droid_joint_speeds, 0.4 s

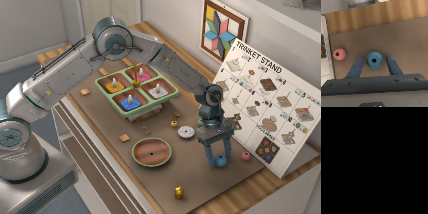R joints 28 52 -13 84 -22 41 -88, 506 -436 34, -16 -39 -91, -93 37 0, 57. Torso joints 564. Base. Camera -283 -844 995, 58 49 -65, 64 -77 0

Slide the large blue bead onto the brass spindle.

[0.00, 0.00, 0.00, 0.00, 0.00, 0.00, 0.01, 0.97, 0.000, 0.000, 0.000, 0.000]
